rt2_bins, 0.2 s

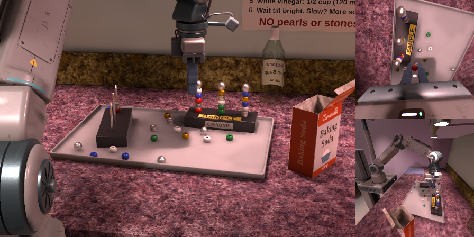R 646 -162 112, 0 0 -100, -98 -19 0, 15. Base. Camera -440 -298 494, 91 14 -39, 15 -99 -1

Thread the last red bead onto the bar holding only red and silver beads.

0 133 163 138 128 129 153 231 128 128 128
